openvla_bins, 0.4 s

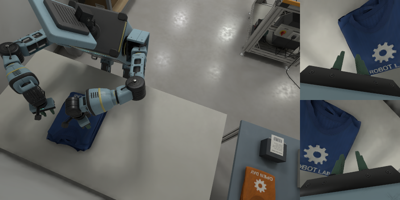R -587 77 1026, -15 48 87, -91 27 -31, 33. L -359 137 1009, 1 51 86, -56 -71 43, 34. Base. Camera 1159, 4 -42 -91

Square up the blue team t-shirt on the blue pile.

118 153 136 124 150 170 78 124 153 136 130 105 86 78 128 128 128
